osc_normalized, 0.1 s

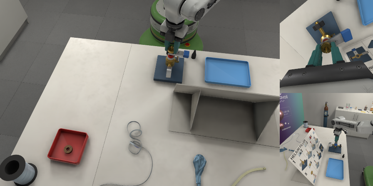R 795 50 145, 0 0 -100, 30 95 0, 29. Base. Camera 1486 84 829, -54 -14 -83, -21 98 -3

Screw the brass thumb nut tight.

[0.000, 0.000, -0.002, 0.000, 0.000, -0.315, 1.00, 0.000, 0.000, 0.000]
